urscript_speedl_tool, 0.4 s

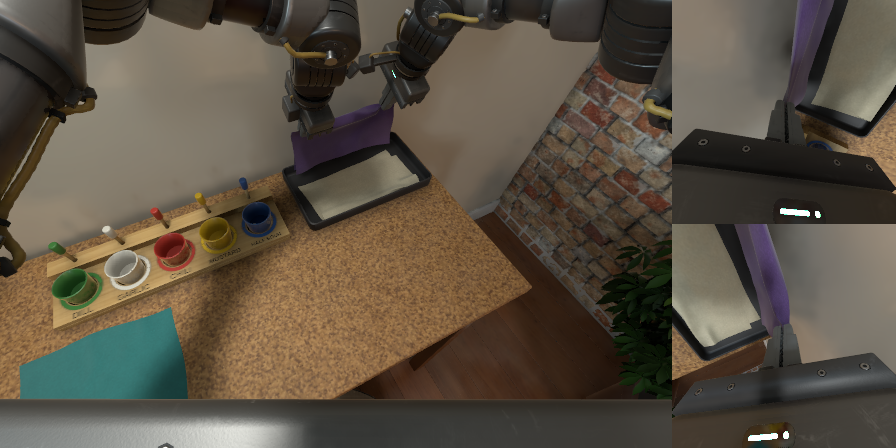R 109 438 614, -18 91 38, -41 -42 81, 2. L -65 440 529, -19 91 38, 40 42 -82, 2. Base. Head 0 56. Camera 1440, 0 83 56, 100 0 0

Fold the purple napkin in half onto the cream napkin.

speedl(in_tool([0.000, 0.000, 0.000, 0.00, 0.00, 0.00]), a=5) # right
rq_move(249) # right
speedl(in_tool([0.000, 0.000, 0.000, 0.00, 0.00, 0.00]), a=5) # left
rq_move(245) # left
set_base([0.000, 0.000, 0.000])
set_head([0.00, 0.00])
